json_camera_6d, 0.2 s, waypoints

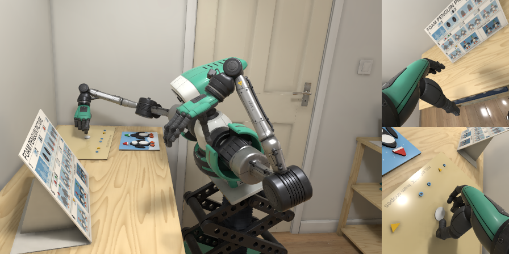R -519 30 1585, -6 95 29, 21 30 -93, 27, tips 16 18 107, 16 76 108, 7 43 74, -10 40 66, -21 39 59. L -7 35 868, -8 95 29, 95 -2 32, 96, tips 15 12 123, 21 -106 124, 4 -106 125, -13 -107 122, -28 -104 102. Base. Camera 561, 7 -95 -29
{"right": {"position": [-0.519, 0.030, 1.585], "rotation": [0.976, -0.009, 0.218, 0.210, 0.299, -0.931], "gripper": 0.027, "thumb": [0.016, 0.018, 0.107], "index": [0.016, 0.076, 0.108], "middle": [0.007, 0.043, 0.074], "ring": [-0.010, 0.040, 0.066], "little": [-0.021, 0.039, 0.059]}, "left": {"position": [-0.007, 0.035, 0.868], "rotation": [-0.309, -0.301, 0.902, 0.948, -0.020, 0.318], "gripper": 0.096, "thumb": [0.015, 0.012, 0.123], "index": [0.021, -0.106, 0.124], "middle": [0.004, -0.106, 0.125], "ring": [-0.013, -0.107, 0.122], "little": [-0.028, -0.104, 0.102]}, "base": [0.000, 0.000, 0.000]}

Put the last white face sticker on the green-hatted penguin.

{"right": {"position": [-0.521, 0.043, 1.589], "rotation": [0.976, -0.001, 0.220, 0.210, 0.296, -0.932], "gripper": 0.027, "thumb": [0.016, 0.018, 0.107], "index": [0.016, 0.077, 0.108], "middle": [0.007, 0.043, 0.073], "ring": [-0.010, 0.040, 0.066], "little": [-0.021, 0.039, 0.059]}, "left": {"position": [-0.007, 0.035, 0.868], "rotation": [-0.309, -0.301, 0.902, 0.948, -0.019, 0.318], "gripper": 0.096, "thumb": [0.015, 0.012, 0.123], "index": [0.021, -0.106, 0.124], "middle": [0.004, -0.106, 0.125], "ring": [-0.013, -0.107, 0.122], "little": [-0.028, -0.104, 0.102]}, "base": [0.000, 0.000, 0.000]}
